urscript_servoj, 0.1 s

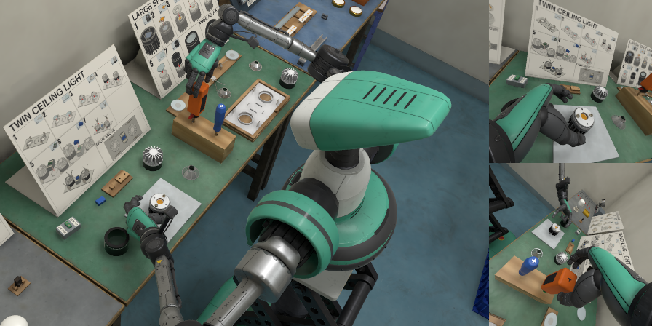R joints 72 50 -51 88 104 -87 -58, 514 -194 226, 5 2 -100, -1 100 1, 60, tips 15 9 124, 24 84 125, 6 84 126, -10 40 66, -21 39 60. L joints 21 81 -54 126 -9 -9 137, 415 151 79, 12 -81 -58, -99 -14 -1, 78, tips 15 0 125, 24 -93 125, 6 -93 125, -10 -41 66, -21 -39 59. Torso joints 269. Base. Camera -48 891 1384, 20 -61 -77, -84 -51 18
servoj([1.2514, 0.8746, -0.8877, 1.5302, 1.8217, -1.5117, -1.0095]) # right
rq_move(95) # right
set_thumb([0.015, 0.009, 0.124]) # right
set_index([0.024, 0.084, 0.125]) # right
set_middle([0.006, 0.084, 0.126]) # right
set_ring([-0.010, 0.040, 0.066]) # right
set_little([-0.021, 0.039, 0.060]) # right
servoj([0.3688, 1.4107, -0.9400, 2.1978, -0.1519, -0.1543, 2.3992]) # left
rq_move(48) # left
set_thumb([0.015, 0.000, 0.125]) # left
set_index([0.024, -0.093, 0.125]) # left
set_middle([0.006, -0.093, 0.125]) # left
set_ring([-0.010, -0.041, 0.066]) # left
set_little([-0.021, -0.039, 0.059]) # left
set_torso([0.269])
set_base([0.000, 0.000, 0.0000])

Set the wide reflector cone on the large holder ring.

servoj([1.2964, 0.8630, -0.8717, 1.5202, 1.8337, -1.5573, -0.9786]) # right
rq_move(94) # right
set_thumb([0.015, 0.009, 0.125]) # right
set_middle([0.006, 0.084, 0.125]) # right
set_little([-0.021, 0.039, 0.059]) # right
servoj([0.3698, 1.4104, -0.9410, 2.1977, -0.1510, -0.1545, 2.3982]) # left
rq_move(47) # left
set_index([0.024, -0.094, 0.125]) # left
